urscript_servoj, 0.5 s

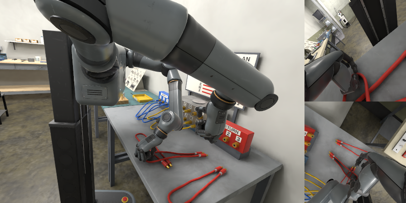R joints 108 101 -123 107 -51 70 -99, 433 -242 1058, -27 83 -50, 15 -47 -87, 30, tips 17 15 108, 27 78 109, 6 44 75, -13 40 67. L joints 90 10 -117 85 -34 41 74, 253 -145 820, 0 -1 -100, 92 39 0, 0, tips 18 -32 108, 24 -49 109, 6 -45 63, -14 -43 56. Torso joints 686. Base. Camera 226 -708 1279, 7 95 -30, 100 -5 8
servoj([1.8781, 1.7548, -2.1494, 1.8725, -0.8903, 1.2258, -1.7221]) # right
rq_move(176) # right
set_thumb([0.017, 0.015, 0.108]) # right
set_index([0.027, 0.078, 0.109]) # right
set_middle([0.006, 0.044, 0.075]) # right
set_ring([-0.013, 0.040, 0.067]) # right
servoj([1.5709, 0.1717, -2.0507, 1.4914, -0.5867, 0.7197, 1.2978]) # left
rq_move(255) # left
set_thumb([0.018, -0.032, 0.108]) # left
set_index([0.024, -0.049, 0.109]) # left
set_middle([0.006, -0.045, 0.063]) # left
set_ring([-0.014, -0.043, 0.056]) # left
set_torso([0.686])
set_base([0.000, 0.000, 0.0000])

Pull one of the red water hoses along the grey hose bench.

servoj([1.8761, 1.7534, -2.1501, 1.8677, -0.8876, 1.2261, -1.7271]) # right
rq_move(177) # right
set_thumb([0.017, 0.014, 0.108]) # right
set_index([0.027, 0.078, 0.108]) # right
servoj([1.5698, 0.1689, -2.0501, 1.4860, -0.5845, 0.7230, 1.2959]) # left
rq_move(176) # left
set_thumb([0.017, -0.010, 0.122]) # left
set_index([0.027, -0.083, 0.123]) # left
set_middle([0.006, -0.044, 0.071]) # left
set_ring([-0.014, -0.040, 0.065]) # left
set_base([0.000, 0.000, -0.0004])
